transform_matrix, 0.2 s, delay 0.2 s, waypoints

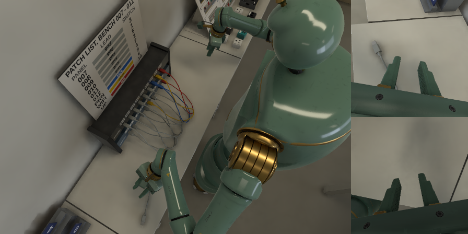R 376 -298 156, 16 8 -98, 42 -91 0, 33. L 344 449 104, 28 65 -70, 92 -39 0, 33. Base. Camera 165 437 998, 21 -35 -91, -88 -47 -2
right matrix: 0.894 0.419 0.156 0.376 0.412 -0.908 0.077 -0.298 0.174 -0.004 -0.985 0.156; gripper: 0.033
left matrix: 0.276 0.920 0.278 0.344 0.646 -0.392 0.655 0.449 0.711 -0.001 -0.703 0.104; gripper: 0.033
base: 0.000 0.000 0.000

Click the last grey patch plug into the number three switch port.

right matrix: 0.894 0.419 0.157 0.376 0.412 -0.908 0.076 -0.298 0.174 -0.003 -0.985 0.156
left matrix: 0.172 0.972 0.160 0.310 0.681 -0.235 0.694 0.478 0.712 -0.010 -0.702 0.085
